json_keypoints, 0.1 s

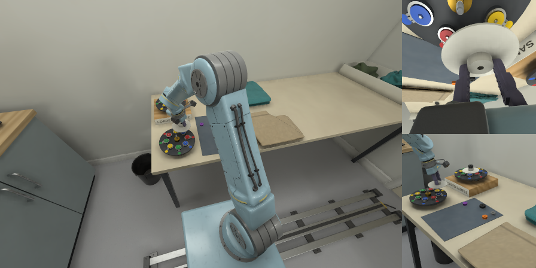R 567 134 117, 17 -20 -96, 77 64 0, 33. Camera 16 167 638, 65 -15 -74, -23 -97 0
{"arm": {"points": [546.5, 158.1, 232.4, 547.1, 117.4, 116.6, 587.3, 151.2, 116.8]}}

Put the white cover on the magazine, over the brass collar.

{"arm": {"points": [516.1, 183.8, 228.5, 528.6, 153.5, 112.7, 543.9, 166.4, 112.7]}}
